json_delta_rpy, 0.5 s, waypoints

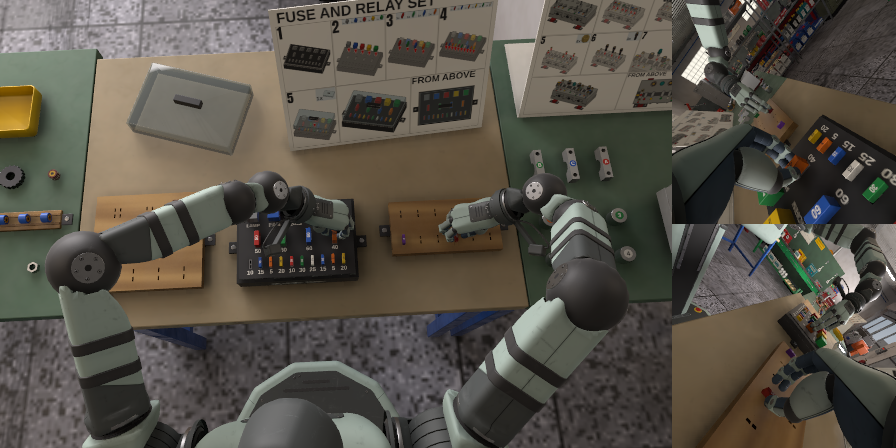R 446 -315 904, -1 8 -100, -1 100 8, 14, tips 12 26 104, 20 52 105, 5 53 105, -8 34 55. L 454 -72 928, -3 -6 -100, 4 100 -6, 3, tips 12 -32 104, 19 -48 105, 6 -47 105, -8 -36 47. Base. Camera 159 -68 1897, 31 -1 -95, -4 -100 -1

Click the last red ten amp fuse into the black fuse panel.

{"right": {"position": {"x": 1.1, "y": 0.1, "z": -7.1}, "rotation": {"roll": -0.3, "pitch": -0.6, "yaw": -0.4}, "thumb": {"thumb_x": 0.0, "thumb_y": -0.3, "thumb_z": -0.2}, "index": {"index_x": 0.0, "index_y": -0.4, "index_z": 0.0}, "middle": {"middle_x": 0.1, "middle_y": -0.6, "middle_z": 0.8}, "ring": {"ring_x": 0.0, "ring_y": 0.0, "ring_z": 0.1}}, "left": {"position": {"x": -1.0, "y": 2.8, "z": -14.1}, "rotation": {"roll": 0.4, "pitch": 0.3, "yaw": 0.1}, "grip": 0.01, "thumb": {"thumb_x": 1.9, "thumb_y": -22.2, "thumb_z": -9.9}, "index": {"index_x": -1.6, "index_y": 11.4, "index_z": -4.7}, "middle": {"middle_x": -1.1, "middle_y": 11.7, "middle_z": -5.9}, "ring": {"ring_x": 0.0, "ring_y": 0.0, "ring_z": -0.1}}, "base": {"forward": -0.2, "left": 0.3, "turn_left": 0.0}}
